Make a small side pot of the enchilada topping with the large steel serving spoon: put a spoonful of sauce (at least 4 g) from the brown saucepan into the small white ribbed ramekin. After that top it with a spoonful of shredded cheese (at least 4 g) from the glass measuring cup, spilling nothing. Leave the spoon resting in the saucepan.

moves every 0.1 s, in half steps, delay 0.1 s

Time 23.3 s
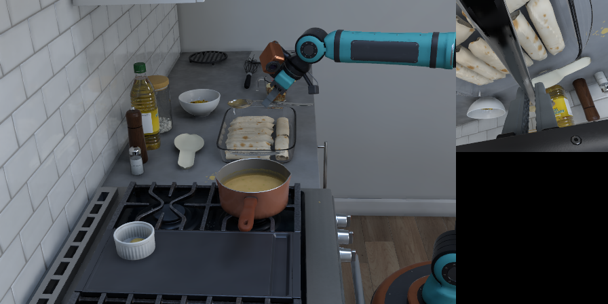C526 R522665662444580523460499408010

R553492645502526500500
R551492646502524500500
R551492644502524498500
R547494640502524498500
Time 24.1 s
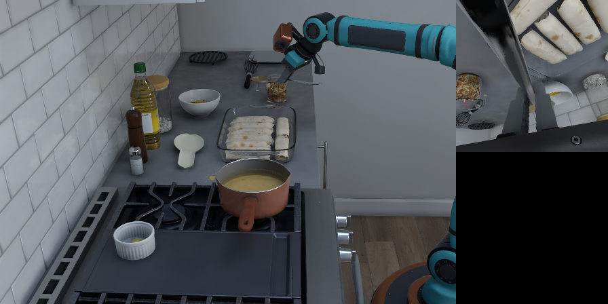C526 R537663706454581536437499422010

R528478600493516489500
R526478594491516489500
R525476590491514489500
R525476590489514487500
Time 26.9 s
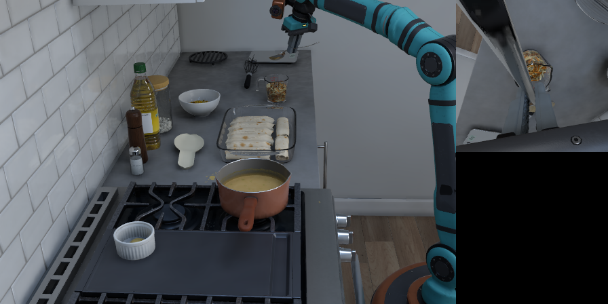C526 R549654753477595521417492445010

R495492490450530521500
R495494490446532524500
R495494490448536521500
R495494494448538521500
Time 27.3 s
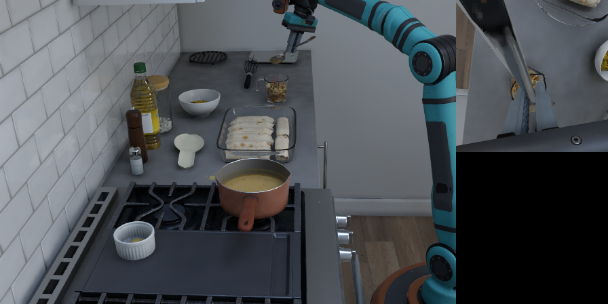C526 R548653751467594498411468466010

R493496495450540519500
R494496497450540517500
R492498497451542515500
R492498499453544515500
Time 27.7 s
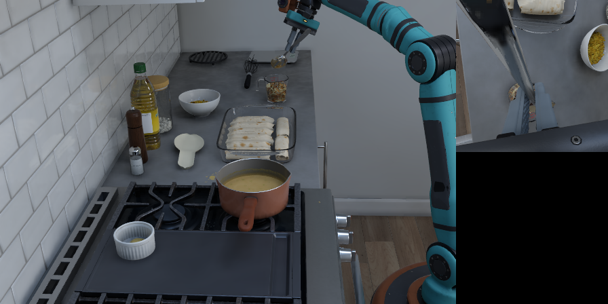C526 R547653751455587481411454498010

R490498501455546513500
R490500503455548511500
R487508509457546508500
R482514516460546506500
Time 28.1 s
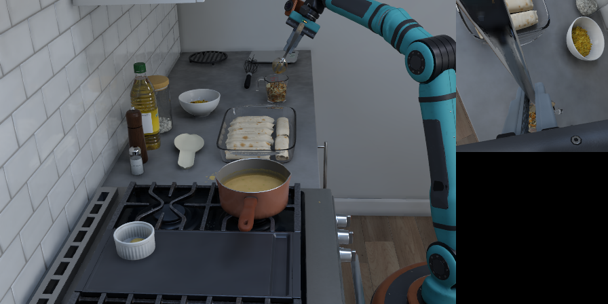C526 R545653752445579473417452529010

R476524525464542504500
R473530531468538501500
R475538533476528498500
R481540526484520500500
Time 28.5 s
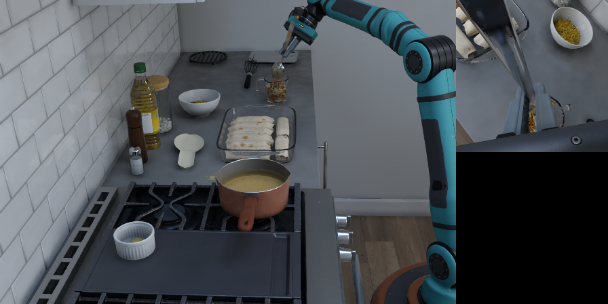C526 R541658756437572472429459557010

R488540517
R493540509
R496538504502502502500
R500536502504498502500
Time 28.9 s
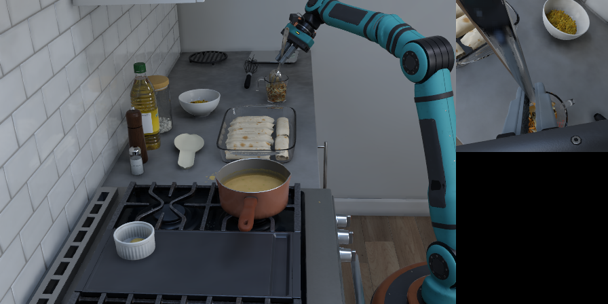C526 R538666760435571473433462564010

R504530498508490501500
R508526495512480497500
R509520491517464492500
R511514489521452486500
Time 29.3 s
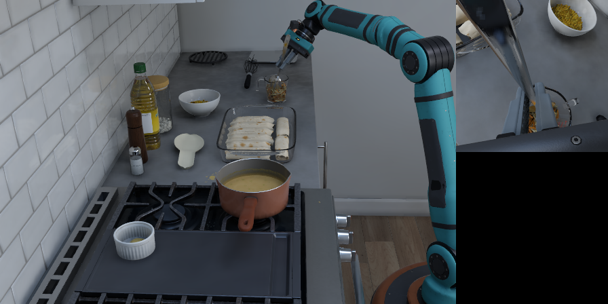C526 R539671759438573471427459555010

R513510489522444484500
R513508489524440481500
R515508488524440479500
R515506490526440479500
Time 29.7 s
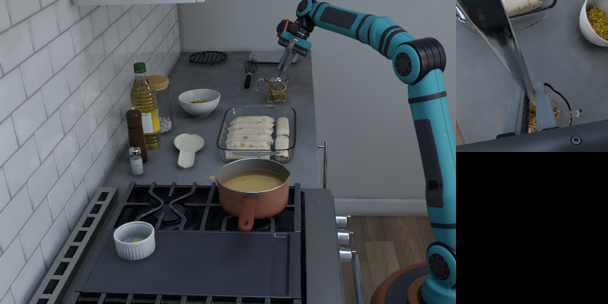C526 R541672758453581465412461527010

R515506492526442479500
R515506492528442479500
R516506494528444479500
R516506494528444477500
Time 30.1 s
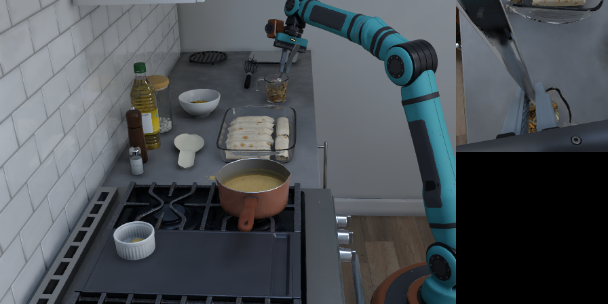C526 R543674757478592467405472487010

R516506496528444475500
R514506499528446475500
R512508501528450479500
R510512503529458485500
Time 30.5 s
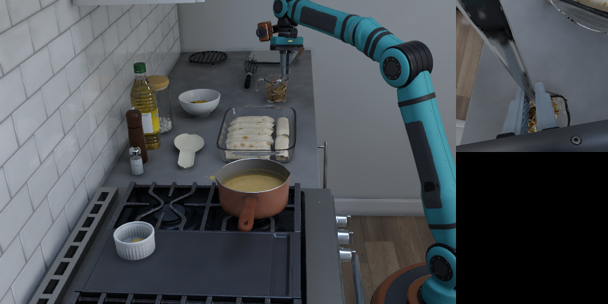C526 R545676757499598479411489455010

R508518503529470493500
R506520499528482501500
R506518495529490509500
R507512493530496515500
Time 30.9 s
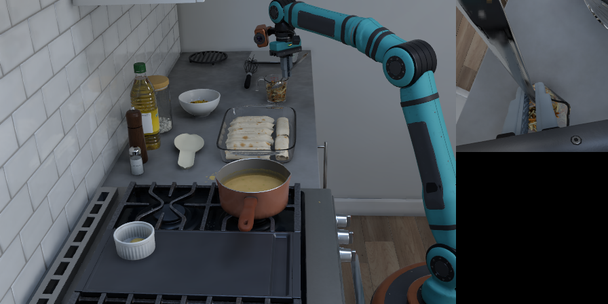C526 R546678757503600492418498442010

R509504491530498519500
R511498489530500521500
R511494485528500521500
R512492483526500519500
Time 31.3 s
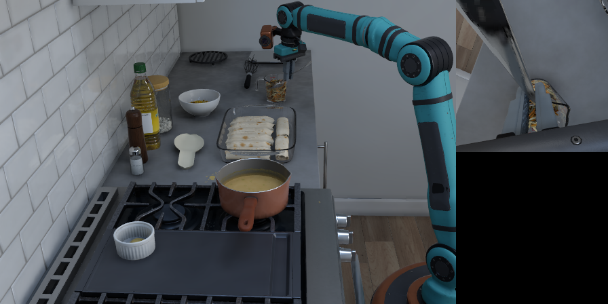C526 R547680756492599511419500441010

R512488483524500518500
R512486483520500514500
R512484483517502512500
R514484482517502512500
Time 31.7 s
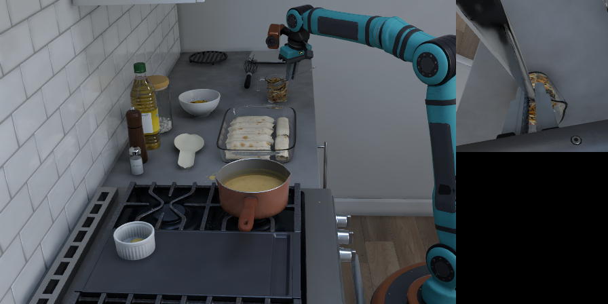C526 R549679754484596522419500441010

R514488480520500516500
R514492480524500518500
R514498480528500521500
R514504482531500523500
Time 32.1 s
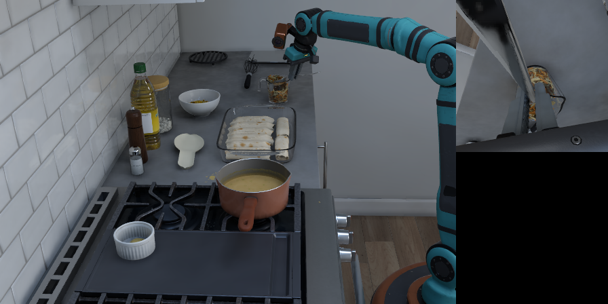C526 R551678751477591533419500441010

R512510485533500525500
R511514487533500527500
R507516491535500527500
R503516494535500527500
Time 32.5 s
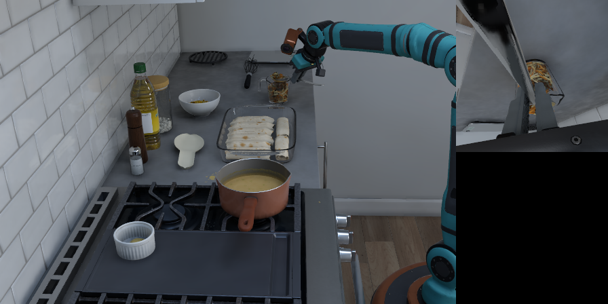C526 R552680749465580549419500441010

R502510496533500525500
R502502498531500523500
R502494500524500518500
R502490500520500514500
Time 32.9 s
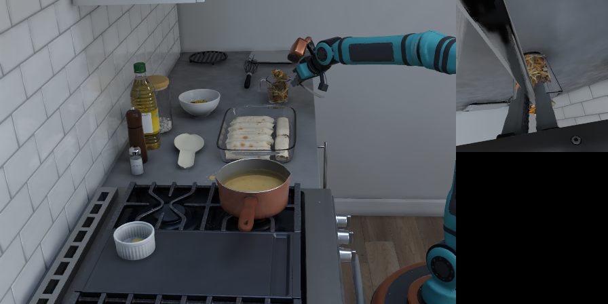C526 R552682749454563563419500441010

R500490500
hold
hold
R502496498
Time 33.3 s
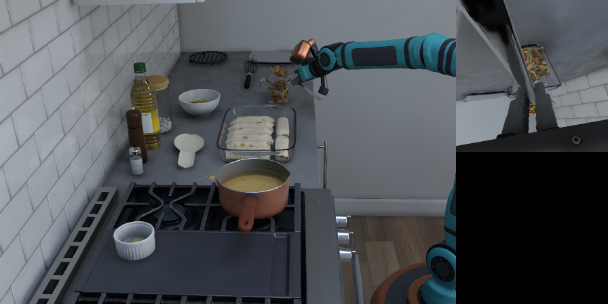C526 R552681749452558566419500441010

hold
hold
hold
hold
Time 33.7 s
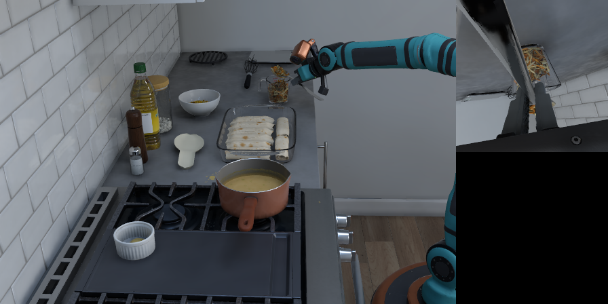C526 R552681749452558566419500441010

hold
hold
hold
hold
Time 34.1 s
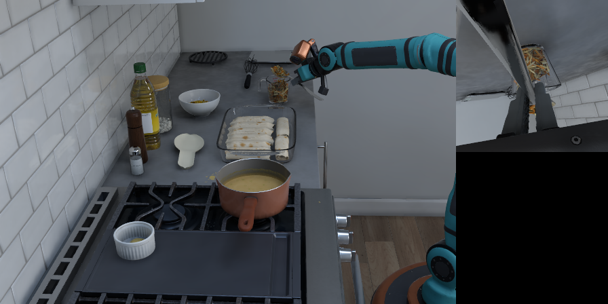C526 R552681749452558566419500441010

hold
R501492492
R498488482500498500500
R493480467500494500500
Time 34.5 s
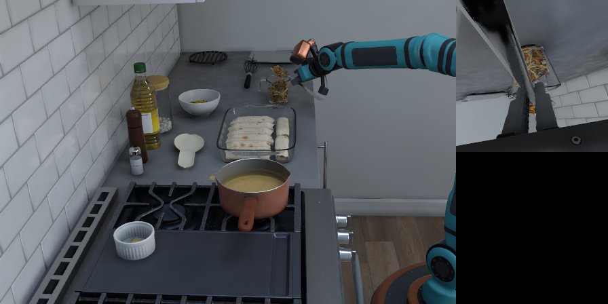C526 R552680749452558566419500441010

R489472453500492500500
R483462435500490500500
R480452420500488500500
R476448408500486500500
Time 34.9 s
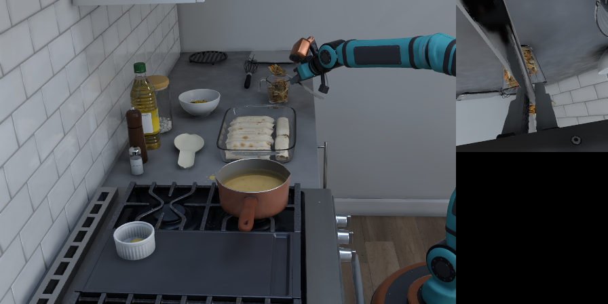C526 R549676740449559563422500437010

R474444402498484500500
R474444400498482498500
R472442400498482498500
R472442402498482498500
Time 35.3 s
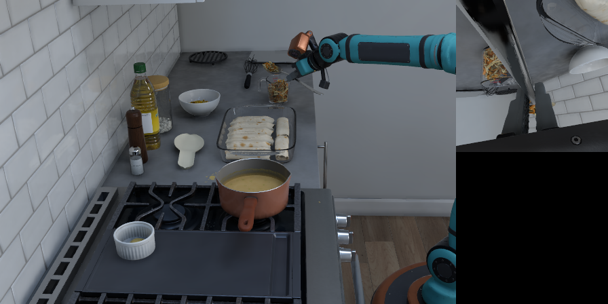C526 R545667724444560558428500430010

R472444402498484500500
R472444400498484500500
R471448398500482500500
R469454395500482500500
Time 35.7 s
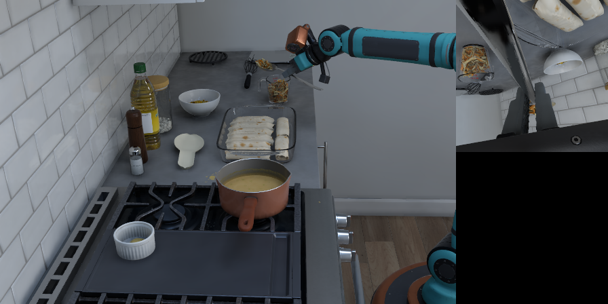C526 R539658708440560552435500424010

R466464389500480500500
R464474383498480500500
R461482377498478500500
R459490374498478500500
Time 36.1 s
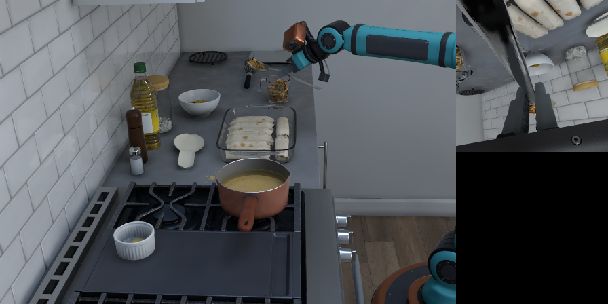C526 R533654690435561545443500418010

R457496372500478500500
R457498372500478502500
R457498372500476502500
R454498370498476502500
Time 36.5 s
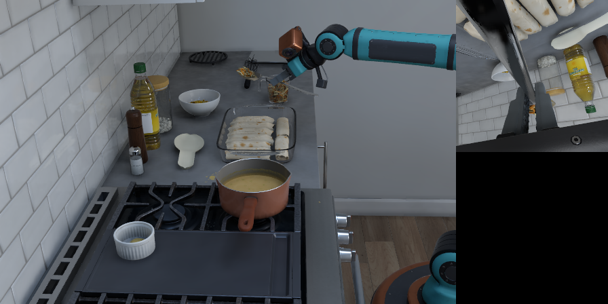C526 R526653669430561537454501411010

R454498370498476500500
R452498370498476500500
R453498372500476500500
R451498372500476500500
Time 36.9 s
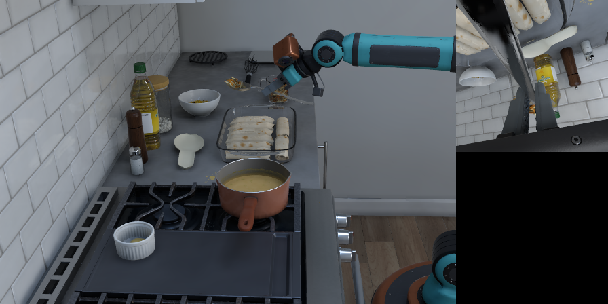C526 R518653649426561528466500406010

R451498372500478502500
R451498372498478502500
R449500373498478502500
R449500373498476500500
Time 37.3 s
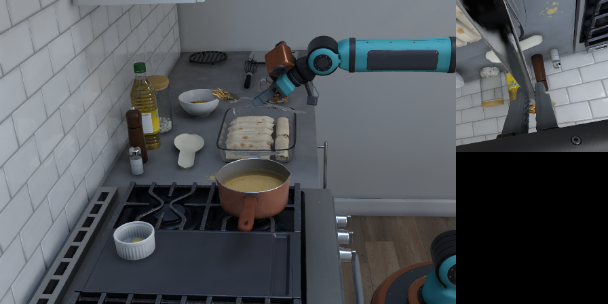C526 R511653631423561520476500403010

R447498373500476500500
R447498373500476500500
R447498373500476500500
R447498373498476500500
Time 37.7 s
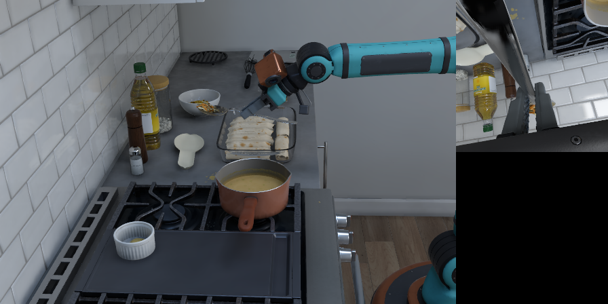C526 R501653608421561509490501401010

R445498373498476500500
R445498375498478502500
R445502379498478502500
R448504385500480502500
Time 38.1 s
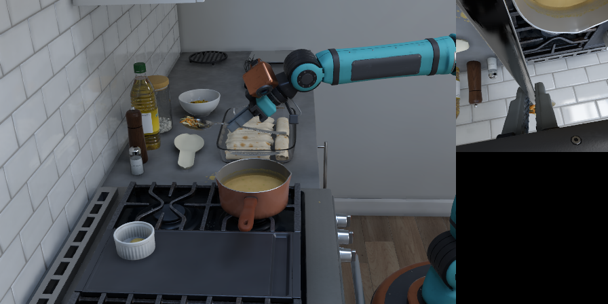C526 R492653587421561499502500400010

R451508394500480500500
R454512404500482500500
R459518414498484498500
R464520419498486498500
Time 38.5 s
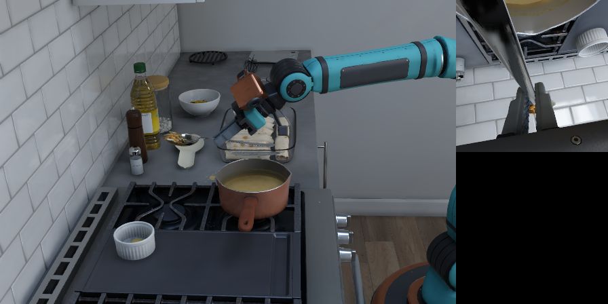C526 R484656571422561491512500401010

R466522425500486498500
R466522427500486498500
R467522429500486498500
R467522429500486498500
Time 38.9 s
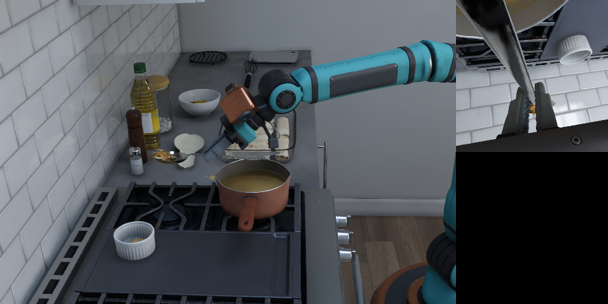C526 R478660559424563485520500402010

R467522429500488498500
R467522429500488498500
R467522429500488498500
R467520431500486500500
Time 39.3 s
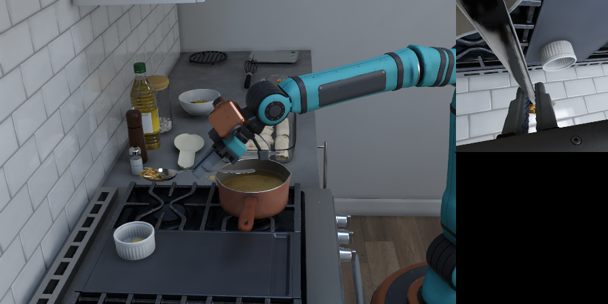C526 R472663548426564480526500403010

R469520435500488500500
R472516443500488500500
R477514452500492498500
R484510465500494498500
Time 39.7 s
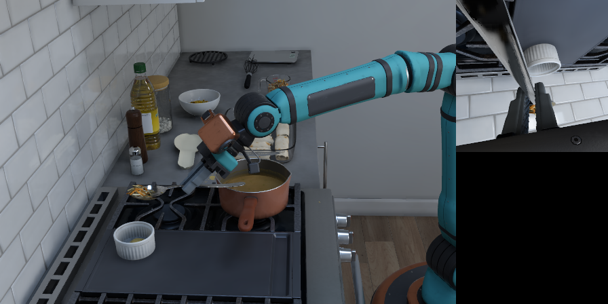C526 R467667538427564476532500405010

R490506477500496500500
hold
hold
hold
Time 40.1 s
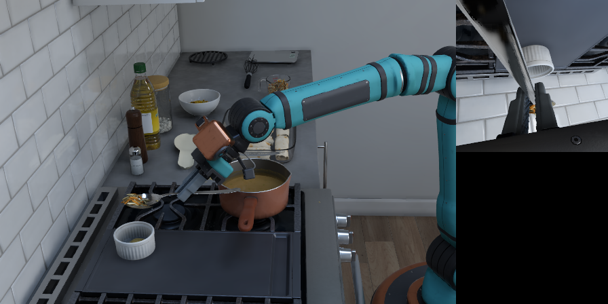C526 R465668534428565474534500406010

hold
hold
hold
R502496504
